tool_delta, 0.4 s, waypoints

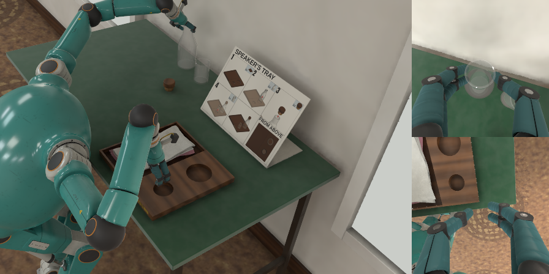R -53 991 994, 17 98 11, 53 1 -85, 26, tips 0 -22 146, 12 21 147, -12 21 147. L 9 1006 1945, 43 71 56, 79 1 -62, 40, tips 0 29 145, 12 -28 146, -12 -28 146. Base. Camera 1208, 6 64 76, 100 -9 0

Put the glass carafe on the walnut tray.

R499500500500500500501t500500500i500501500m500501500 L544521421493500507485t500475491i500520494m500519494 B500500500
